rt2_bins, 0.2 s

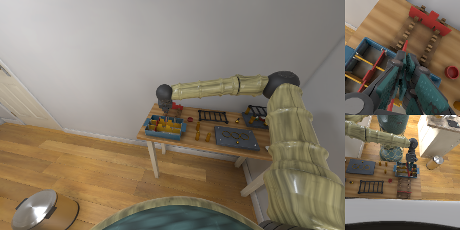R 759 -59 167, 55 -5 -84, -11 -99 -1, 3. Camera 134 -12 647, 75 -11 -65, -15 -99 0

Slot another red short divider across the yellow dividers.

0 118 132 127 127 129 101 255
